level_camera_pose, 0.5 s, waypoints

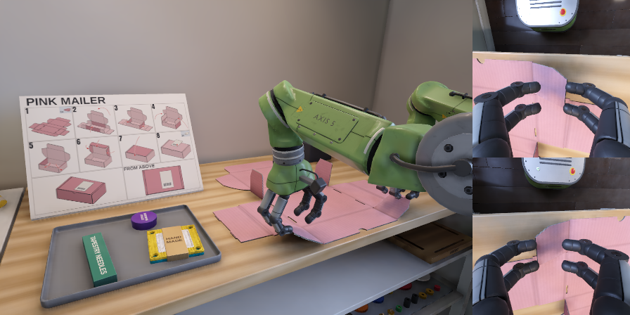R 425 316 715, -19 98 -9, -86 -21 -46, 35, tips 18 -28 132, 18 23 130, -18 23 130, -18 -27 132. L 133 316 562, 18 98 9, -87 20 -45, 34, tips 18 27 132, 18 -23 130, -18 -23 130, -18 27 131. Base. Camera 353, 1 29 96, 100 -3 0
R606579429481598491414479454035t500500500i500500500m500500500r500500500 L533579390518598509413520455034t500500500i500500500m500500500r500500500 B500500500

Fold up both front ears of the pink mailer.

R599571425464591481419459457023t500511496r500510497 L541571394536591519419541457023t500489497i500501500m500501500r500491497
